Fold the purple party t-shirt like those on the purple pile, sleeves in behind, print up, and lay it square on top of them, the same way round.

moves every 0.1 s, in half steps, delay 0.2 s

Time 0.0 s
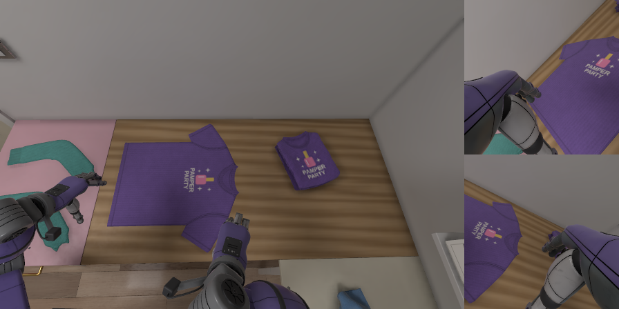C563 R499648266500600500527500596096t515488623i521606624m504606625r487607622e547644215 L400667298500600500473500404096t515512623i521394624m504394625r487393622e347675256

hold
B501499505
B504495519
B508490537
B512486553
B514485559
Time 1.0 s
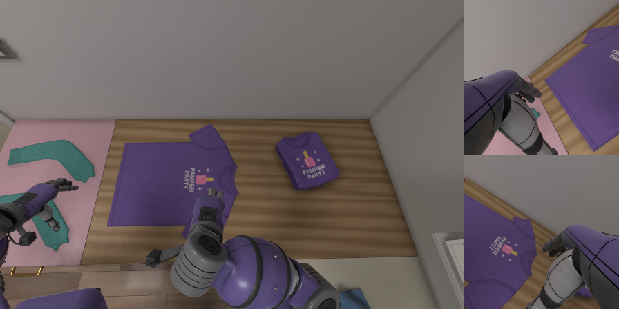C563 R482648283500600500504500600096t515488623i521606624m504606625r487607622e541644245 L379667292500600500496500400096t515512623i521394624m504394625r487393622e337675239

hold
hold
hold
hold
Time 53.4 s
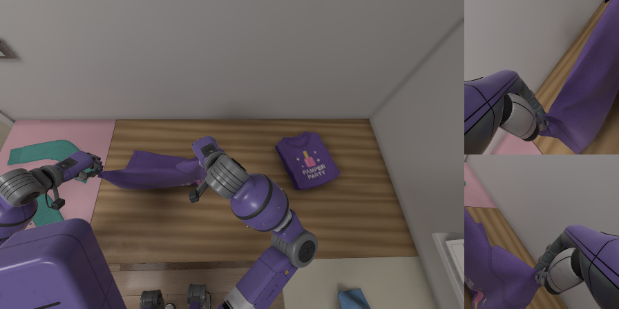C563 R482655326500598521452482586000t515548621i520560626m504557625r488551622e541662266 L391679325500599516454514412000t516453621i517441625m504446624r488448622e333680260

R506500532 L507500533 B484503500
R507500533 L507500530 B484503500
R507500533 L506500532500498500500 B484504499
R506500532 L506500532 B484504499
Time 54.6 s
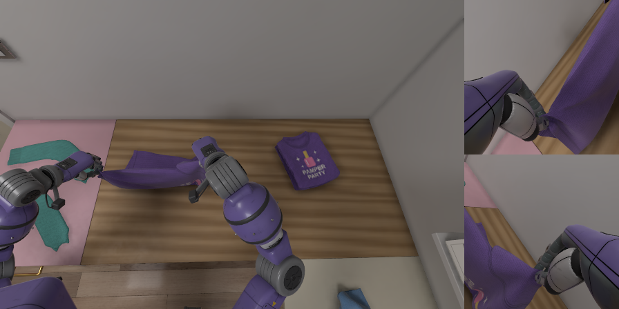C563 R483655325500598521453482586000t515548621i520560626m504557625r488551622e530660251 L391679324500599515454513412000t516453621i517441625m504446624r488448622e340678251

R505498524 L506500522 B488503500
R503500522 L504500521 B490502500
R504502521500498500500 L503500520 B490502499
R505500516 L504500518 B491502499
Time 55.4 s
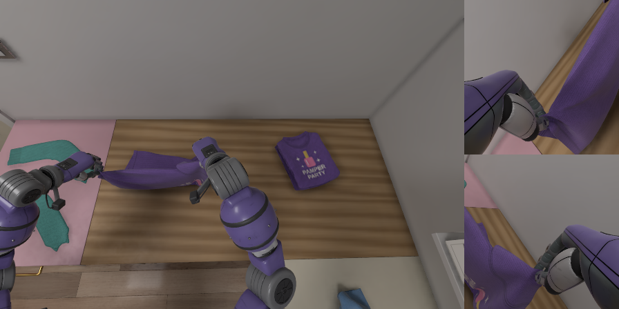C563 R482655325500598521452482586000t515548621i520560626m504557625r488551622e524659246 L391679324500599516454514412000t516453621i517441625m504446624r488448622e343676246

L501500506 B498500500
R500500500 L500500503
R502500501
hold
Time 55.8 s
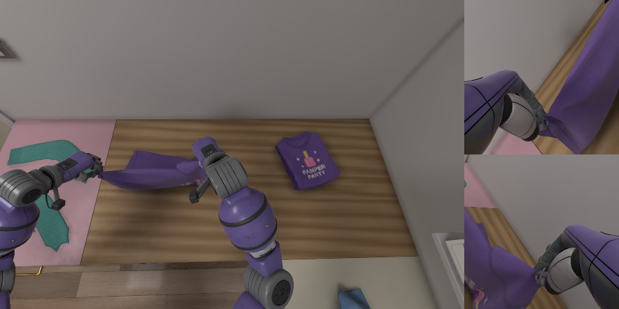C563 R482655325500598521452482586000t515548621i520560626m504557625r488551622e523659245 L391679324500599516454514412000t516453621i517441625m504446624r488448622e344676246

hold
hold
hold
hold
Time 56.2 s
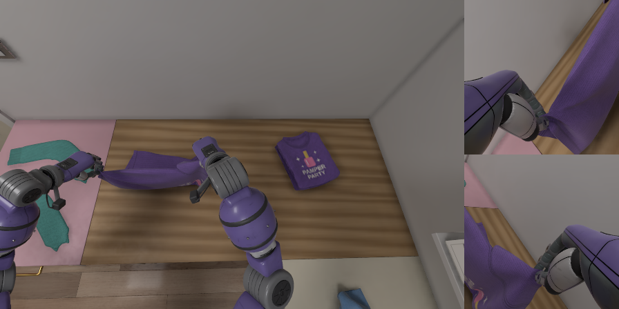C563 R483655325500598521452482586000t515548621i520560626m504557625r488551622e523659245 L391679324500599516454514412000t516453621i517441625m504446624r488448622e344676246

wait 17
Lr500501500
hold
hold
hold
hold
hold
hold
hold
hold
hold
hold
hold
hold
hold
R500508493 L499504494
R501516483 L500510487
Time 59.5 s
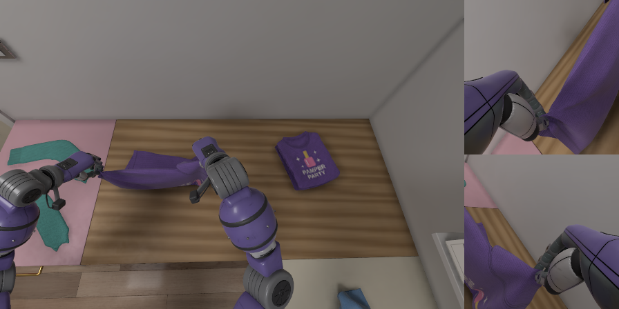C563 R483655325500598521452482586000t515548621i520560626m504557625r488551622e523659245 L391679324500599516454514412000t516453621i517441625m504446624r488449622e344676246

R502522474 L502516481500502500500
R502526471 L501518478
R503532467497498500500 L500522477500502500500
R501536463 L499522474502502501500
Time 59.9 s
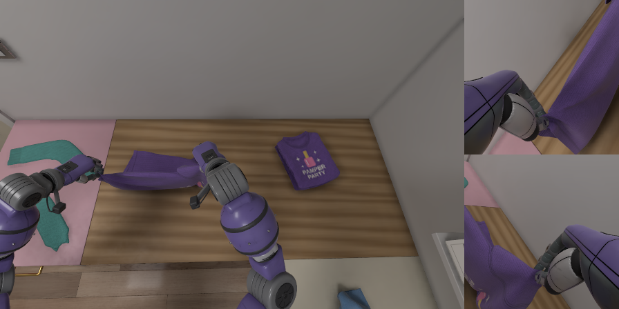C563 R483659321500598521452481586000t515548621i520560626m504557625r488551622e528663242 L392682321500599516453514413000t516453621i517441625m504446624r488449622e342679244

R503538460 L500526470
R503542457 L500528467500502500500
R503544454497500500500 L500532467
R503550450496498499500 L500534464500502500500
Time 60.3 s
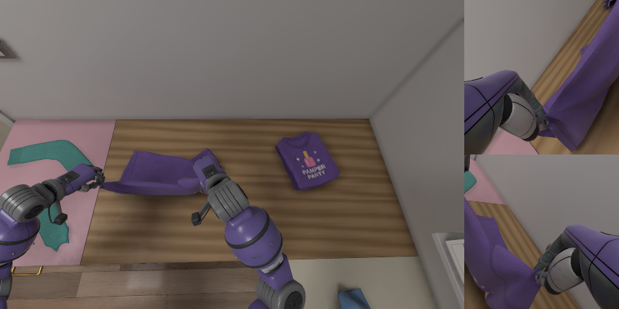C563 R483667313500598521451482585000t515548621i520560626m504557625r488551622e535669236 L392687315499599517452515413000t516453621i517441625m504446624r488449622e337683239

R503550447 L500536464502504501500
R503552444 L501538463502504501500
R501554443497498500500 L500540460503504500500
R502558441e535508444 L499540459
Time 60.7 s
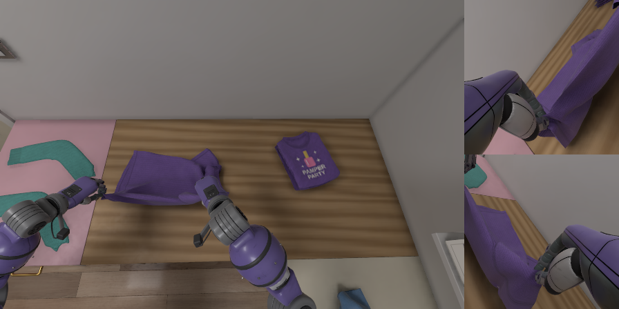C563 R484678301500598519451483585000t515548621i520560626m504557625r488551622e542675227 L391695308499598518450515415000t516453621i517441625m504446624r488449622e332688233

R503560440 L499542459500504500500
R505558441497498500500 L500542460502506501500
R504558445 L500542464
R502556448497498500500 L499538469502504501500
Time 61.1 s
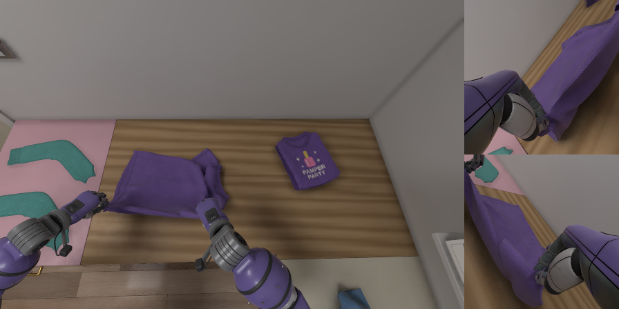C563 R484690289500598519450484585000t515548621i520560626m504557625r488551622e550676213 L391703299500598520448517416000t516453621i517441625m504446624r488449622e327693224

R503554454 L499532472
R502552458497498500500 L499530474502502501500
R502550461496498499500 L500528477503502500500
R502548464 L500528480
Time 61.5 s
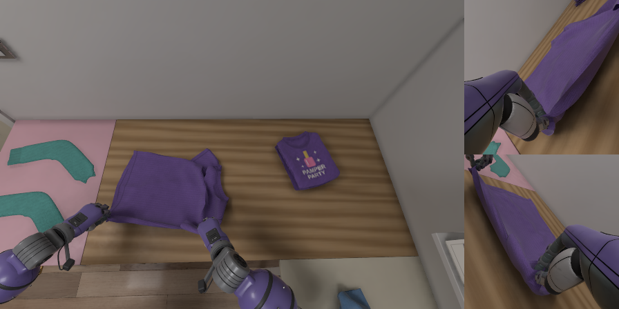C563 R485702278500598517449485585000t515548621i520560626m504557625r488551622e555675202 L391711292500598521446518418000t516453621i517441625m504446624r488449622e323695218

R502542468497500500500 L499524482500502500500
R502540471497498500500 L499522484502502501500
R504534475497498500500 L500518487502502501500
R503530480 L500514490502502501500
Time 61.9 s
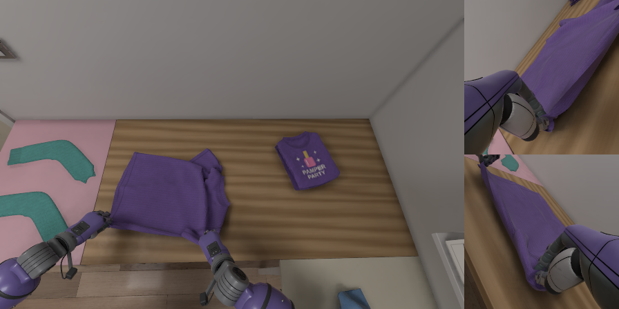C563 R485712270500599515448487585000t515548621i520560626m504557625r488551622e557672195 L391717288500597523445519419000t516453621i517441625m504446624r488449622e321696213

R501526483 L500512493
R500522487498500499500 L499510494
R500512493 L500506497
hold
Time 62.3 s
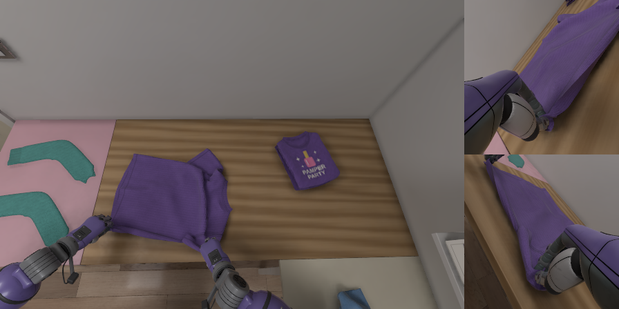C563 R485719266500599514448488584000t515548621i520560626m504557625r488551622e557671192 L391720286500597524444519420000t516453621i517441625m504446624r488449622e320697211

hold
L500500500
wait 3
R500500503
hold
hold
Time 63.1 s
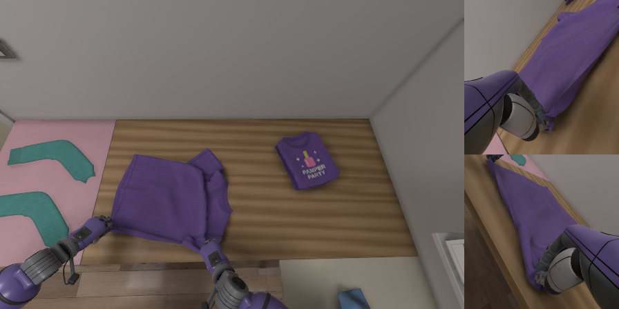C563 R485720265500599514448488584000t515548621i520560626m504557625r488551622e557671192 L391720286500597524444519420000t516453621i517441625m504446624r488449622e320697211

hold
Rt503519490i499480492m500492496r500501500 Lt502481490i503519492m500505497r500499500
Rt501505497i500489496m500498498r499505500 Lt501495497i503511496m500499499r500494500
Rt500489502i501500498m500505499r499511500 Lt499511503i503501499m500492501r500489500
Rt500483503i501504499m500507500r500510500 Lt498517504i503496500m500490501r500490500
Rt500482503m500507501r500508500 Lt497518504i502494500m500491502r500492500
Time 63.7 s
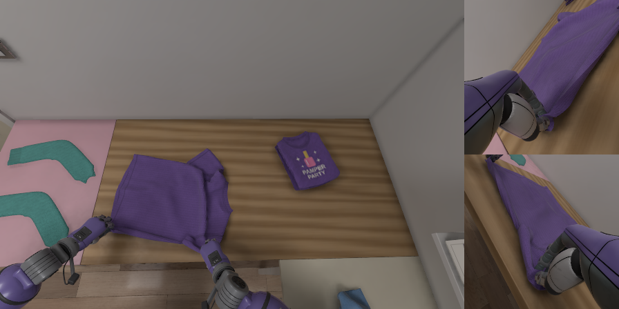C563 R485720266500599514448488584000t515545621i521559626m504558624r487556622e557671192 L391720286500597524444519420000t517455621i519441625m504444624r488444622e320697211

Rt500489502m500504501 Lt499511502m500496501
Rt500497501 Lt500503500i500498500m500499500
hold
Rt500496500i500505500m500505500r500506500 L500498500t500503500i500496500m500496500r500496500
